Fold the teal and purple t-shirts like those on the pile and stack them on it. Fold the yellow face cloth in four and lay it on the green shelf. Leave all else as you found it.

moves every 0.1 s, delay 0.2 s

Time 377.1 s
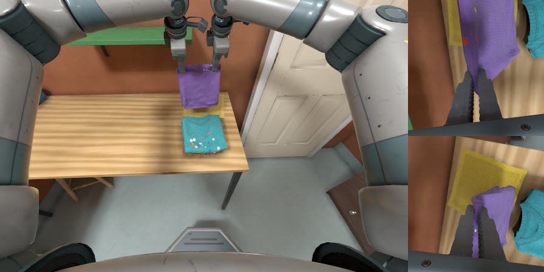C549 R511568417494589545512545412008e586521340 L476568413494589545511545412008e410516334 E500549

R504512464493500499500 L504513463493500499500
R504506457494500499500 L505507457493500499500e491500497
R505506458 L505506458
R505508462 L504508462
R505511466498500500500e515502496 L503510466
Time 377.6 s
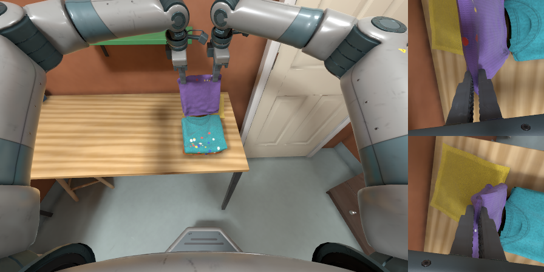C549 R512575406495592538512538408008e589524340 L477575402495592538512538408008e407518334 E500549

R504512470499500500500 L503512470
R503513473 L503513473
R502514476501500500500 L503515475
R502515479 L503514479
R502511486 L502510486
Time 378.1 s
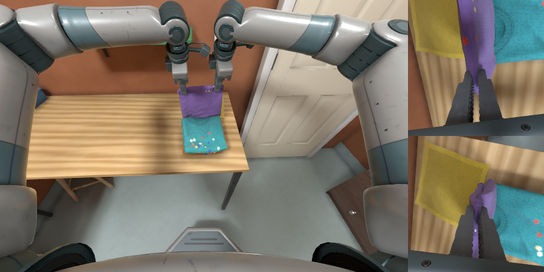C549 R514580393496593537512537408008e596525338 L479581388495593537512537408008e403519332 E500549

L501505493501500500500
L500501497
hold
L499498499500501500500
hold
